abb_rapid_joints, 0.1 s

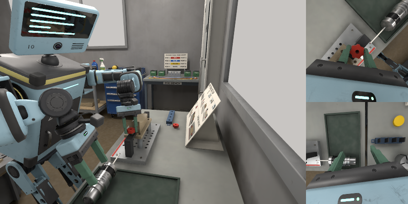R joints 120 71 -89 121 -98 79 40, 479 -329 191, 38 6 -92, 18 -98 1, 78. L joints 113 26 -92 111 -97 70 26, 452 6 130, 16 -30 -94, -87 -49 1, 38. Torso joints 452. Base. Camera 714 -667 508, -21 93 -32, 98 21 -2
T_ROB_R: MoveAbsJ [120.0,71.3,-89.4,121.2,-97.8,79.0,40.4], vmax, fine, tool0;
T_ROB_R: g_MoveTo 77.9;
T_ROB_L: MoveAbsJ [113.4,26.2,-92.5,111.0,-96.9,69.6,25.9], vmax, fine, tool0;
T_ROB_L: g_MoveTo 38.4;
Set_torso [451.7];
Set_base [0.0,0.0,0.0];

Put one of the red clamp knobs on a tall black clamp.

T_ROB_R: MoveAbsJ [120.0,71.2,-89.4,121.0,-97.8,79.0,40.3], vmax, fine, tool0;
T_ROB_L: MoveAbsJ [112.9,26.1,-92.8,110.6,-97.5,69.3,25.8], vmax, fine, tool0;
T_ROB_L: g_MoveTo 28.4;
Set_base [0.1,0.1,0.0];
